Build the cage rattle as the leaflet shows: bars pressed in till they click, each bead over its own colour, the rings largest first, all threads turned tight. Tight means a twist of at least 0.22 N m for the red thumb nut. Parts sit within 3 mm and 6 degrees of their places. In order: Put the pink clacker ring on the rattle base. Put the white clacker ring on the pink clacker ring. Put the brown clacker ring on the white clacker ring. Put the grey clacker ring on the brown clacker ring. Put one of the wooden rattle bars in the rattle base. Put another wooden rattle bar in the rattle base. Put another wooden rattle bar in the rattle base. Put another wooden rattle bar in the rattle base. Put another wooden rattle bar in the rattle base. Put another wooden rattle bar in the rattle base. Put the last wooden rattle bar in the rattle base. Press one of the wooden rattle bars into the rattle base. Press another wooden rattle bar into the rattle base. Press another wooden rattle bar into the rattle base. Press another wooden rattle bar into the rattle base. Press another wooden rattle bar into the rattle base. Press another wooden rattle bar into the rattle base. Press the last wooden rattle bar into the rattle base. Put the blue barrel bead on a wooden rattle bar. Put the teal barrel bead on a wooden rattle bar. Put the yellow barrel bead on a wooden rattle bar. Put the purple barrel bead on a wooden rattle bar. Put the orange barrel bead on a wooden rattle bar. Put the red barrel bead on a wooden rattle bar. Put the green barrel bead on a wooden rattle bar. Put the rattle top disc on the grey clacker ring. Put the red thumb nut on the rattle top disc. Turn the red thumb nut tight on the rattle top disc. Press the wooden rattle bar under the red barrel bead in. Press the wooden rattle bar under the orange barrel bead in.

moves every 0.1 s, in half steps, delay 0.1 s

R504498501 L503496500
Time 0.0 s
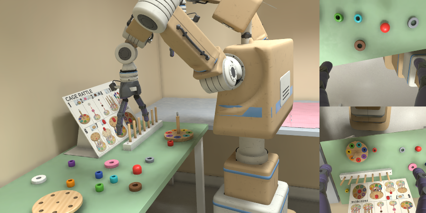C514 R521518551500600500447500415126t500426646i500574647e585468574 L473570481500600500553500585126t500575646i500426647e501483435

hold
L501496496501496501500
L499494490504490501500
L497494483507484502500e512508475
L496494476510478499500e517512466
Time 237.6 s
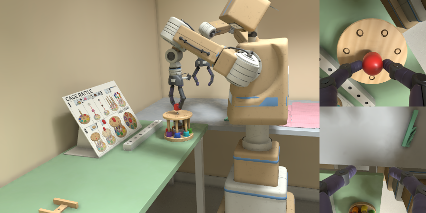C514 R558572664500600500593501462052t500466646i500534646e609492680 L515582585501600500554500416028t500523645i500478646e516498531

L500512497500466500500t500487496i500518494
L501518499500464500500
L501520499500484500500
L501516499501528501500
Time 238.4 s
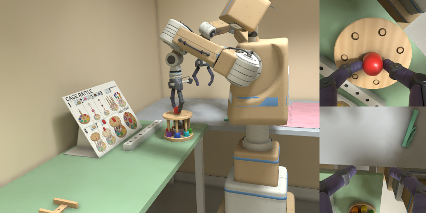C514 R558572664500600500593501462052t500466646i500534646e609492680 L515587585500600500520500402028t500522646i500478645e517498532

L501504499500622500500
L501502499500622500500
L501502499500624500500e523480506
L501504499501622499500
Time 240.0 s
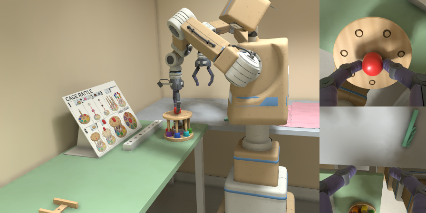C514 R558572664500600500593500462052t500466646i500534646e609492680 L515587585499600500509500600028t500522646i500478645e524491533

L503502497501624499500
L504502496500622500500e500502503
L504502496500618500500e494508503
L503500497499618499500
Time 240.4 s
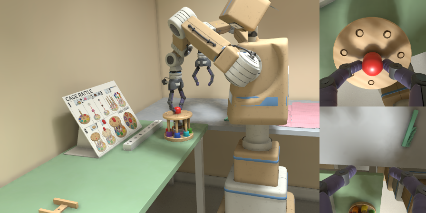C514 R558572664500600500593501462052t500466646i500534646e609492680 L515587585499600500582501557028t500522645i500477646e523491533

L501498496499620499500
L501496496500596500500
L501496496500548500500
hold
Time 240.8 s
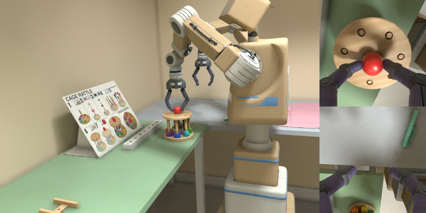C514 R558573664500600500593500462052t500466646i500534646e609492680 L515587585499600500599501489028t500522646i500477646e526488533

hold
L501496496501500499500
hold
Lt500493498i500509498
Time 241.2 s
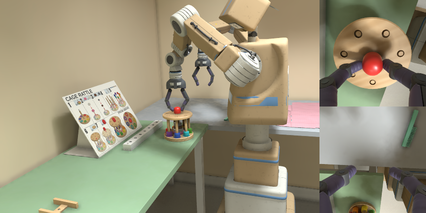C514 R558572664500600500593500462052t500466646i500534646e609492680 L515587585500600500599500486028t500522646i500477646e526488533

Lt500499500i500500501
Lt500502500i500498500
Lt500504500i500496500
Lt500504499i500496499
Lt500504500
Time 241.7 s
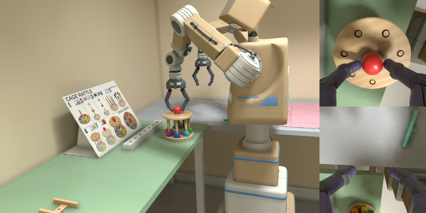C514 R558572664500600500593500462052t500466646i500534646e609492680 L515586585500600500599500486036t500526646i500473646e526488533

Li500498500
hold
L503498497500474500500t500501500
L503498497500428500500
L500498497500394500500
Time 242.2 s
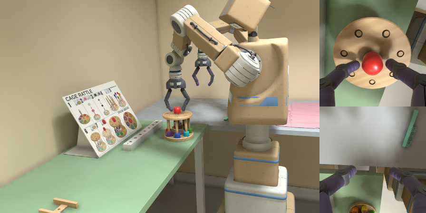C514 R558572664500600500593500462052t500466646i500534646e609492680 L515586585500600500600500499041t500529646i500472646e525489533

L500498497500382500500
L500498497499380501500
L501498499499382501500
L501498499500378500500
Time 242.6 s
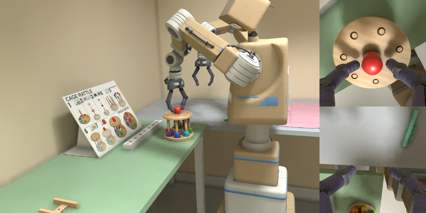C514 R558572664500600500593500462052t500466646i500534646e609492680 L515586585500600500567500574041t500529646i500472646e520494532

L503498497500380500500
L501498496499382501500
L501498496499380501500
L500498497500382500500
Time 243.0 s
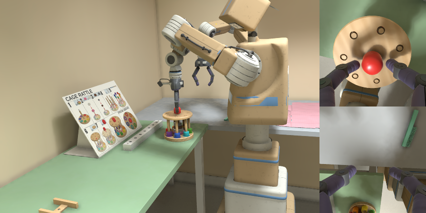C514 R558572664500600500593501462052t500466646i500534646e609492680 L515586585500600500486500599041t500529646i500472646e516499532

L501498496500382500500e493516504
L501498496500380500500e499506504
L503498497499382501500e503502506
R495500483493502504500t500488500i500512500 L501498499500382500500e501502504
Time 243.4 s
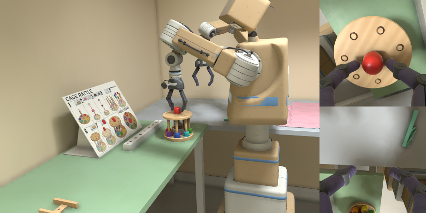C514 R558572664500600500593501462052t500466646i500534646e609492680 L515586585500600500416500554041t500529646i500472646e515501532

R479504456479504510500t500476500i500524500 L501498499500380500500e500504503
R463508427463504519500t500476500i500525500 L501498496500382500500e501500501
R452512405450506526500 L501498496500380500500e501502501
R445516392443508530500 L501496496500378500500e499504501
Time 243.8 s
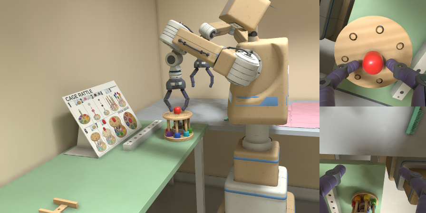C514 R552574653490598482592502460099t500442646i500557647e611498685 L515587585500600500404500472041t500529646i500472646e515501532

R444516387442508532500 L503496497500380500500e501500501
R441514387440508533500 L500498497500382500500e500502503
R441516385437508533500 L501500496500380500500e500504503
R444516387437508533500 L501498496500382500500e501500501
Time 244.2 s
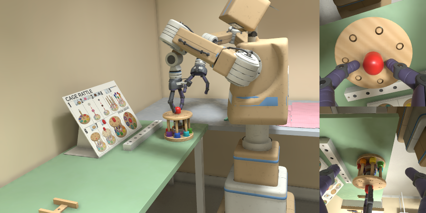C514 R539578629469579446589503454106t500439646i500561647e611513690 L515586585500600500460500408041t500529646i500472646e515501532

R444518387439508532500 L503498497500382500500e500504503
R444518390440510533500 L501496499500382500500e500504503
R445522395443510530500 L500498497500382500500
R452524407456508523500 L501498496500408500500e496510501
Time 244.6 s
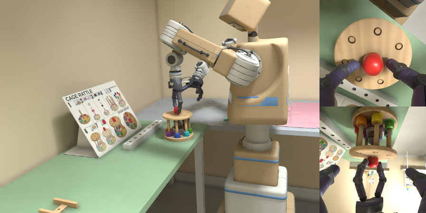C514 R527581605453542422586501449106t500439646i500561647e600533690 L515586585500600500544500410041t500529646i500472646e514502532

R460528424477504514500 L503498497500452500500
R467528440
R474530450 L503498497
R482526464
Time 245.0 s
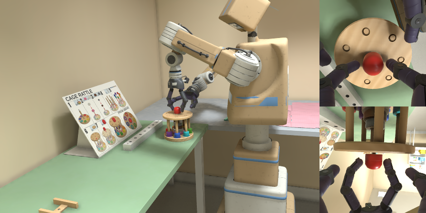C514 R518587591449526418585500447106t500439646i500561647e588544684 L515586585500600500570500428041t500529646i500472646e514502532

R490522481
R499518493
R501516499500502500500e496508496
R503514500e496504496
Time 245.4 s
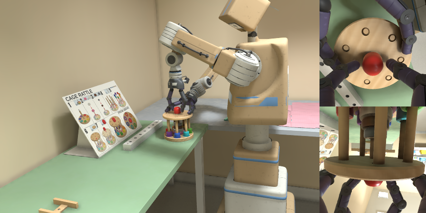C514 R516591587448525418584500446106t500438646i500561647e586547682 L515586585500600500570500428041t500529646i500472646e514502532

hold
Ri500499500
hold
hold
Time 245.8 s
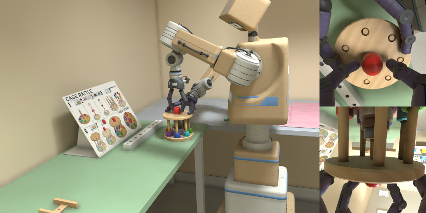C514 R516591587448524418584500446106t500439646i500562646e586547682 L515587585500600500570500428041t500529646i500472646e514502532

hold
hold
L499496496
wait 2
Ri500498501 L501498496
Rt500499501
hold
L501498499
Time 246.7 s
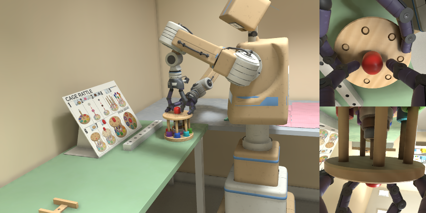C514 R516591588448524418584500446106t500439647i500561647e586547682 L515586585500600500570500428041t500529646i500472646e514502532

Rt500499500 L500498500t500495500i500505500
Lt500499500i500501500
Rt500499499 Lt500495499i500508499
R503514497 Lt500496500i500504500
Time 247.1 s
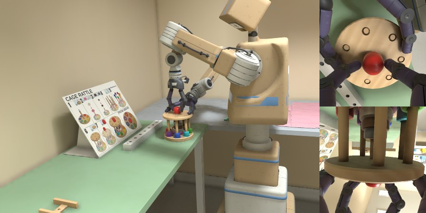C514 R516591588448524418584500446106t500439647i500561647e586547682 L515586585500600500570500428035t500526646i500475646e514502532

Li500504501
Lt500499500i500502500
Lt500494498i500510497
Lt500489496i500517494
L500498497501508501500t500488496i500518493
L501498496501548501500t500487496i500519493
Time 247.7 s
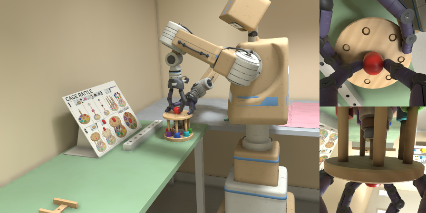C514 R516591587448524418584500446106t500438646i500561647e586548682 L515586585500600500569500428029t500524645i500478646e514502532

Ri500498500 L501498496501592499500i500518494
L501498499500616500500
L501498499500618500500e518478504
L501498499500618500500
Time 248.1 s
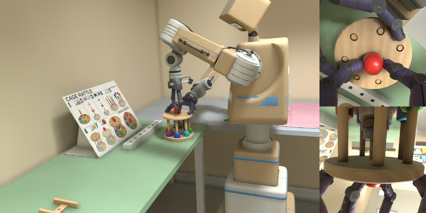C514 R516591587448524418584500446106t500438646i500561646e586548682 L515587585500600500511500401028t500523645i500479646e516498532

L500498497500618500500
L500498497500618500500e520478503
Ri500498501 L500498497500622500500
L501498499500618500500
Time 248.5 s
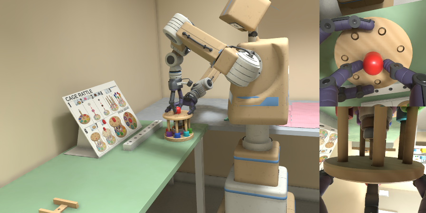C514 R516591587448524418584500446106t500438646i500561646e586548682 L515587585500600500432500427028t500523645i500478646e520494533

L501498499501618499500
Rt500501500 L500498497501620499500
L500498497500620500500e506496503
L501498499500620500500e501502501
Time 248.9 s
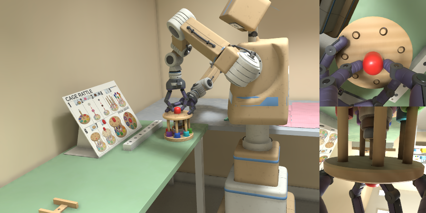C514 R516591587448524418584500446106t500438646i500561647e586548682 L515587585500600499400501504028t500523645i500478646e523491533

L501498499500618500500
L503498497501620501500e501500501
L503498497500618500500e493506498
L500498497501620499500
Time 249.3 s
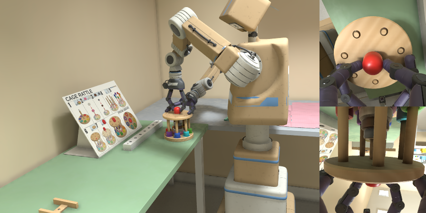C514 R516591587448524418584500446106t500438646i500561647e586548682 L515587585499600499438500579028t500523645i500478646e523491533

Rt500501501 L501498499501620499500e501498501
L503498497500620500500e499502501
L500498497500620500500e494506500
L500498497500620500500e497504500
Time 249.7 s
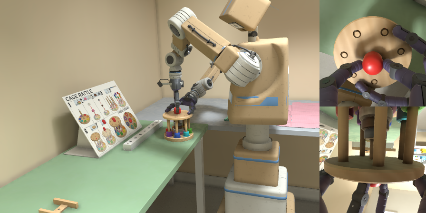C514 R516591587448524418584500446106t500438646i500561647e586548682 L515587585500600499520501598028t500523645i500478646e523491533

L500498497500618500500e500500500
L503498497500618500500e500500500
L500498497501618499500e499502499
L500498497501622499500
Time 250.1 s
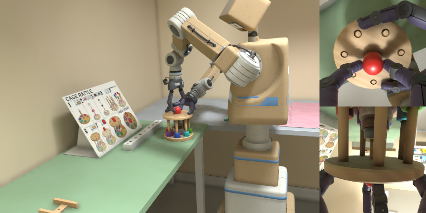C514 R516591587447524418584500446106t500438646i500561647e586548682 L515587585499600500587501549028t500523645i500478646e523491533

L501498499500612500500e511492503
L501498499500572500500
L500498497500528500500
hold
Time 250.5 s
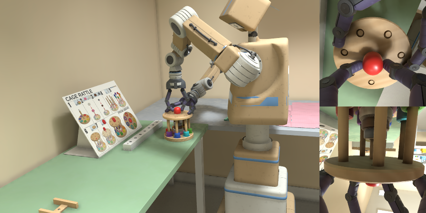C514 R516591587447524418584500446106t500438646i500561647e586548682 L515587585500600500599500487028t500523645i500478646e525489533

hold
Lt500491497i500515495
Rt500500499i500497500 Lt500497499i500505499
Lt500501500i500499500
Lt500503500i500497500
Lt500504500i500495500
hold
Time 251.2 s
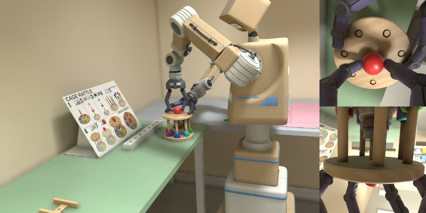C514 R516591587448524418584500446106t500438645i500561646e586548682 L515587585500600500599500486034t500526646i500476646e525489533

Rt500501501 Li500497500
Lt500501500i500498500
L503498497500492500500t500501500
L503498497500452500500i500499500
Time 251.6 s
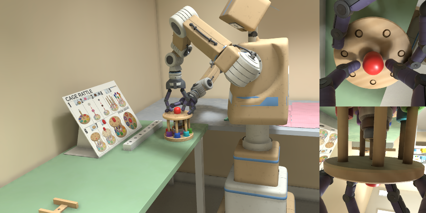C514 R516591587448524418584500446106t500438646i500561646e586548682 L515587585500600500599500487040t500528646i500472646e525489533

L500498497501408501500
L500498497501386501500
Rt500501500i500498501 L500498497500380500500
L501498499500382500500
